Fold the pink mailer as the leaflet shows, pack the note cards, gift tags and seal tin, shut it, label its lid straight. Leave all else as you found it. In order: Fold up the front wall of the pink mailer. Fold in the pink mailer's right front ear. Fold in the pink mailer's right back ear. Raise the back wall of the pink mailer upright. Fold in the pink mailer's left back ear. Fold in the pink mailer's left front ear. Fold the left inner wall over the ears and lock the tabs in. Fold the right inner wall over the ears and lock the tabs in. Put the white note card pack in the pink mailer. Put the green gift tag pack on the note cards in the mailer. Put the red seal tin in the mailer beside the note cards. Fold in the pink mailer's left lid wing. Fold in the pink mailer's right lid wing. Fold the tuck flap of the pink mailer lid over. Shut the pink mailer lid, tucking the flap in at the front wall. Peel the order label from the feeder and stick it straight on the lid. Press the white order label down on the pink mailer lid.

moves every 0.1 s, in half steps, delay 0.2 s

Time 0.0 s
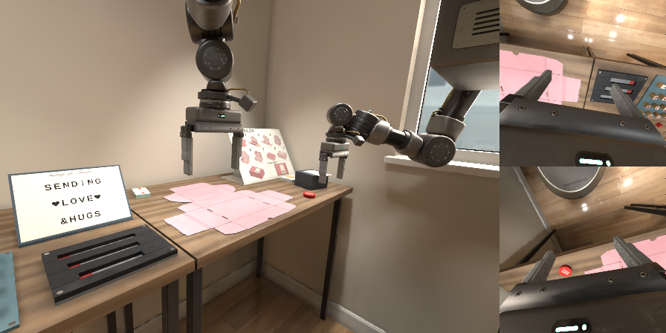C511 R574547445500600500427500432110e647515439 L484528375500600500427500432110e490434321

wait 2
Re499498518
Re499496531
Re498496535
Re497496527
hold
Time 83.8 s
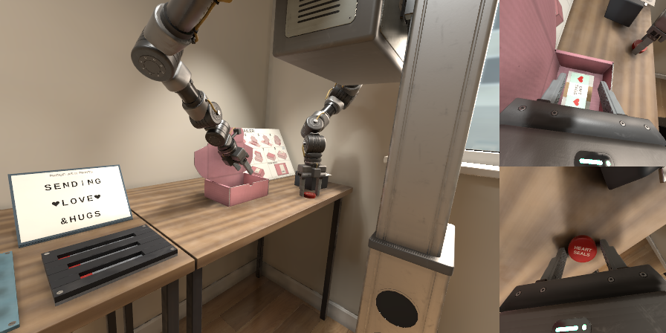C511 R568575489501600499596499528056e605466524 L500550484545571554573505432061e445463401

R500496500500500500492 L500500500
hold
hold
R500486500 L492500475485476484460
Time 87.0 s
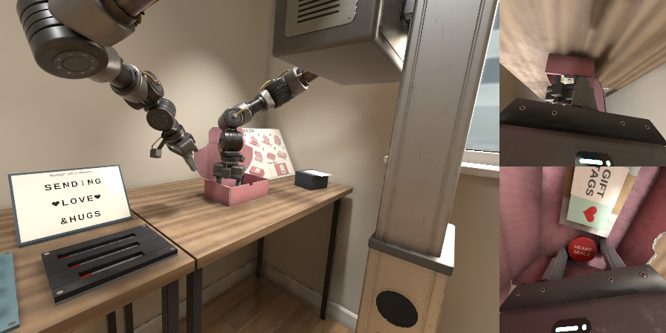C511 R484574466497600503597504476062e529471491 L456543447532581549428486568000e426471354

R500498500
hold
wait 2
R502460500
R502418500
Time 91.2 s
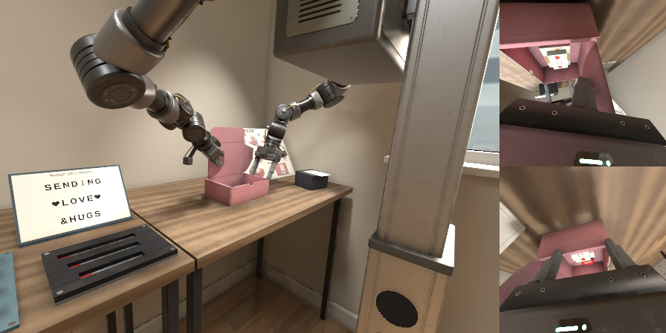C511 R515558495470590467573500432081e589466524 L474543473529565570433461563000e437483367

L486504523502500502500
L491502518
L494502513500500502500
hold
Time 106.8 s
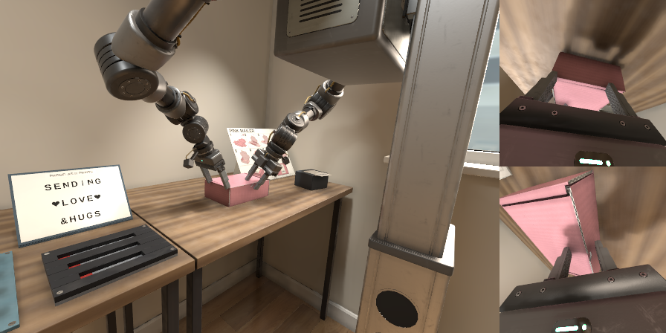C511 R505561469449585513563547438045e577479515 L476558455531590532427501569091e438478378

R496468503 L497522496
R494450503e488476512 L497512496
R496440503e482472511 L497498496
R498442500e476470512 L495478495
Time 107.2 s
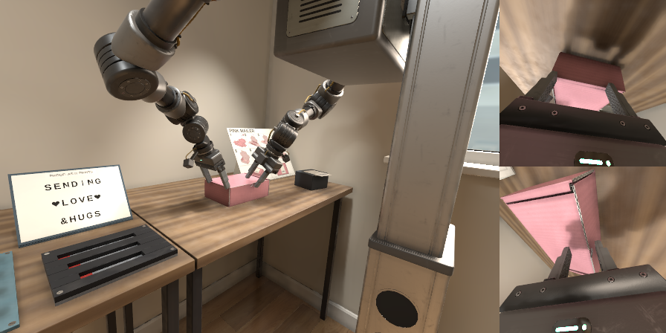C511 R505557470449585513563547438045e578478516 L476558455531590532427501569091e438478378

R500462500e482482503 L485444484
R500484500 L477418475
L480438477
L492474489
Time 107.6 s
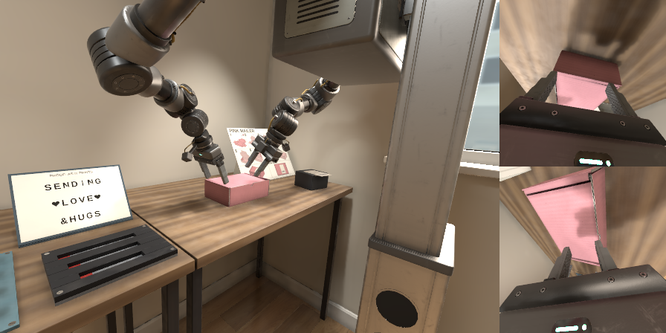C511 R505547470450586512564546438045e574473518 L474551453529591531427500569092e436475377

hold
hold
hold
R500500498
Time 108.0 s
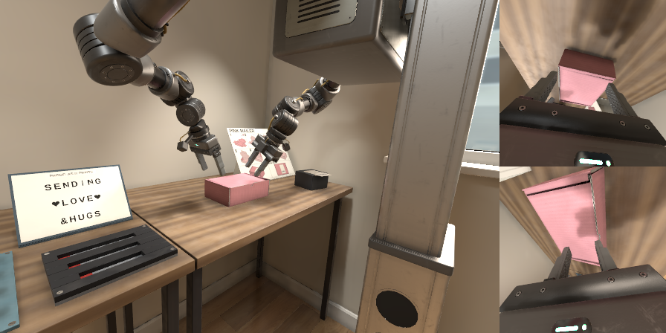C511 R505547470450586512564546438045e574473518 L472546451529591530427500569092e432471374

B500500499
B497500493
B493500481
B488500466
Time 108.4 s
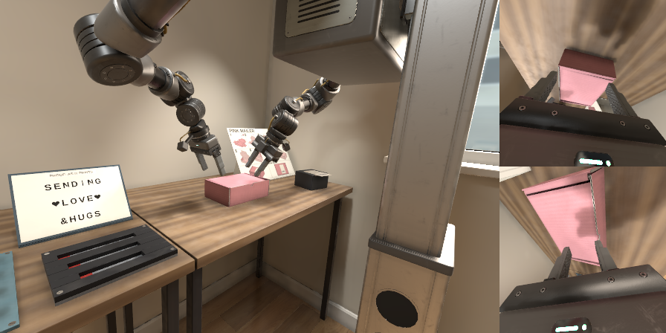C511 R505547470450586512564546438045e574473518 L473546451529591530428500569092e432471374

R506498499 L506498501 B483501452
R508498499 L506498501 B478501441
B475502432
R504500499 B473502427
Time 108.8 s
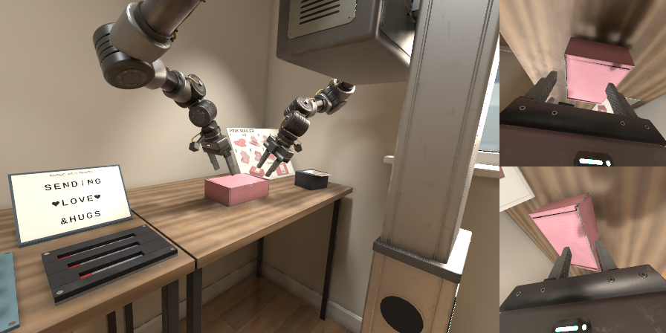C511 R519547472452586518557546432045e589473514 L485546457533591527435501576092e435471382

R500500500502502500500 L500500500 B472502424
B472502425
B473502426
B474502430
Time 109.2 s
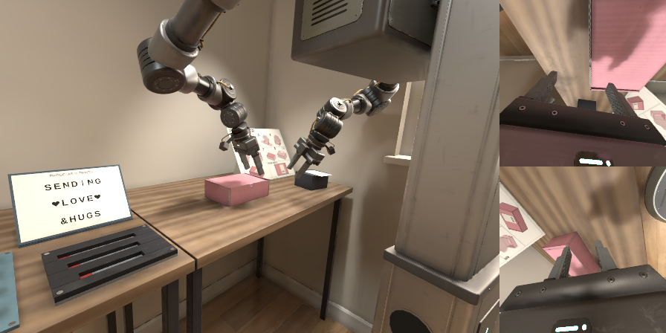C511 R549547471457586528540547421045e625473497 L512546464537591519453500588092e447471401

B477501440
B481501450
B486501462
L494502501 B491501474
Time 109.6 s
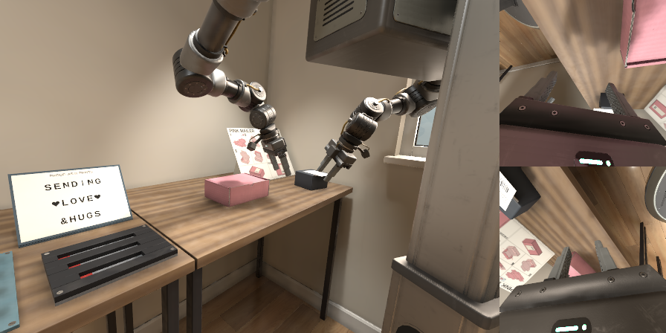C511 R574547464463585537524547415045e655473475 L537546465540591512471500596092e461471417

R496502503 B496500488
R496502501498498500500 L496502501
hold
R498500500
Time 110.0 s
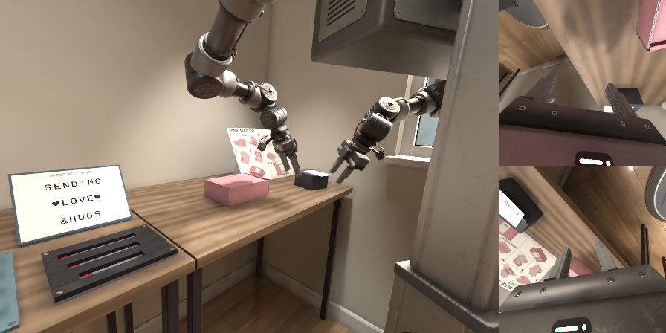C511 R582547461465585539518547414045e666473464 L545546464541591509477500597092e468471422

hold
hold
hold
hold
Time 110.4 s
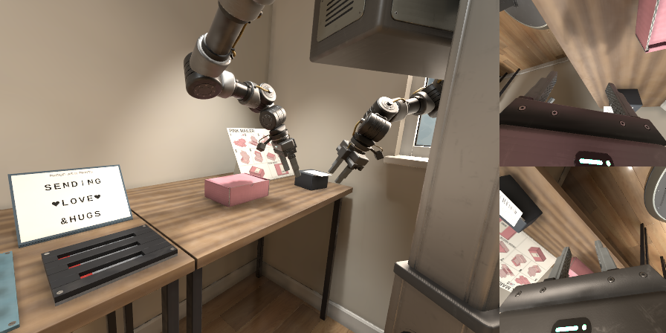C511 R582547461465586538519546413045e666473464 L544546464541591509477500597092e468471422

hold
R515490538511494502485
R531482576523488506500
R546476602532484507500
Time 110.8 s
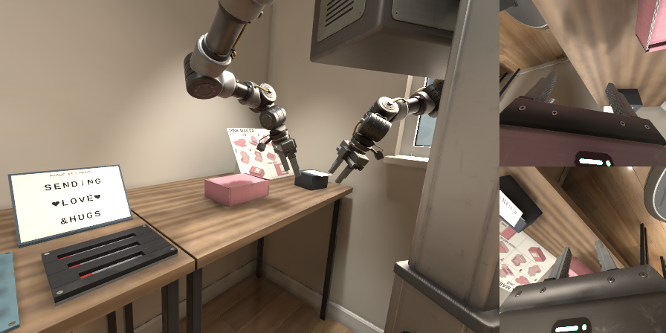C511 R581547462465585538520546414045e666473464 L544546464541591509477500597092e468471422

R546478604532482509500
R545484606532482509500e565476475
R543492608534484508500
R543502608534484508500
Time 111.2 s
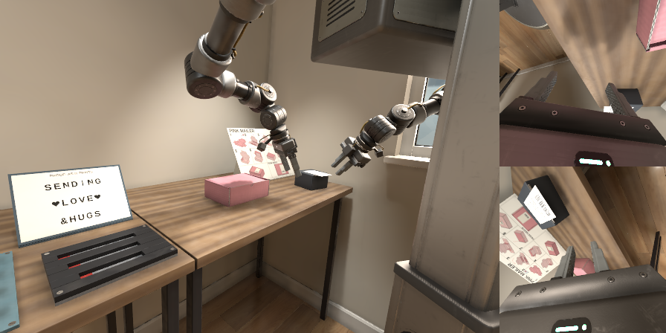C511 R589543480456575549526563426030e681469459 L544546464541591509477500597092e468471422

R542512602534484508500
R537514587532484509500
R530510566530484507500
R519504537521490504500
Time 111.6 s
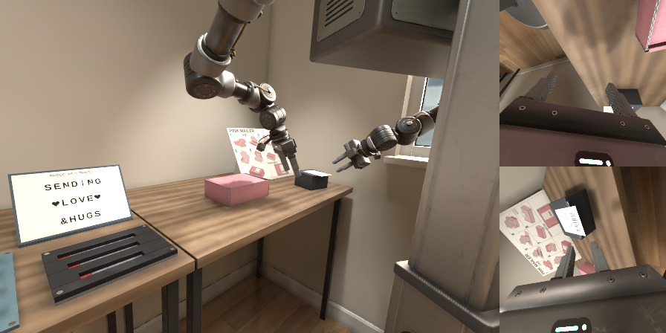C511 R597545501447561558529578445030e689467455 L544546464541591509477500597092e468471422

hold
hold
hold
R500500500
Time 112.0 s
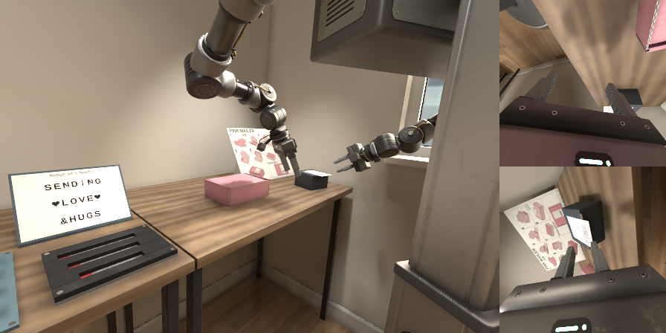C511 R600545507441552562530585456030e690469453 L544546464541591509477500597092e468471422

hold
hold
R502498498
R501498496
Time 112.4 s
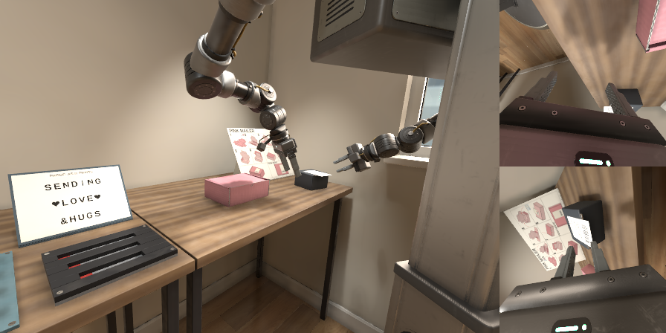C511 R600545507441552562530585456030e689470453 L544546464541591509477500597092e468471422

hold
hold
hold
R491522506
R484544511500498500500e465524510
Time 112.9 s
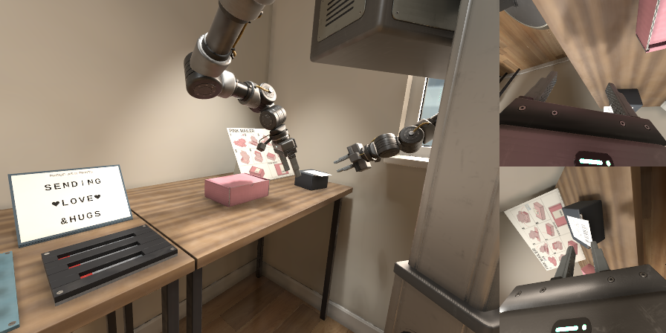C511 R600545507442553562530585456030e690469453 L544546464541591509477500597092e468471422

R478556514
R481548518
R481534520
R482516523
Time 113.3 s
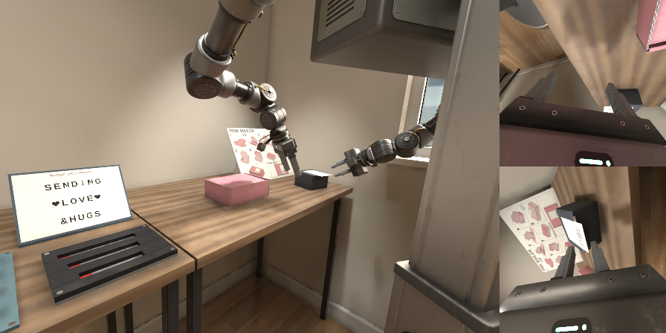C511 R598552509441552561530585456030e685473454 L544546464541591509477500597092e468471422

R482504525
R482498525
R485490521
R490486514500500500470
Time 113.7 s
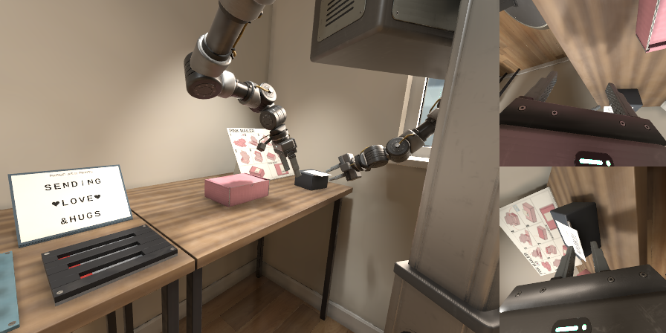C511 R594557513441552561530585456030e679477456 L544546464541591509477500597092e468471422

R497486507
R500490502
R500492500
R500494500
